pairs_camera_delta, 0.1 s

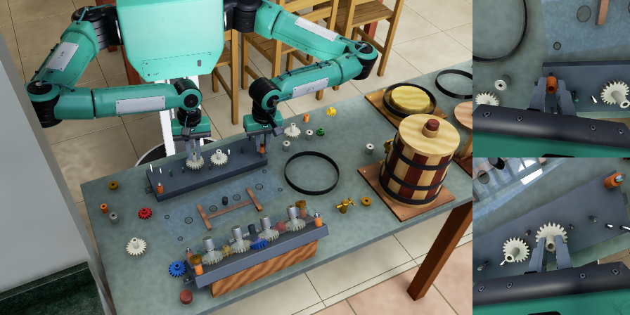R -128 -7 1384, 4 80 60, -99 13 -11, 14. L 79 -36 1419, 0 68 73, -98 16 -15, 16. Base. Camera 1092, -1 -68 -73

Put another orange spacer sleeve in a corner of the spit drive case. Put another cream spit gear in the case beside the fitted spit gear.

R: position x=+0 y=+9 z=+9 grip=-14 | L: position x=+0 y=+11 z=+10 grip=-16 | base forward=+0 left=+0 turn_left=+0.0
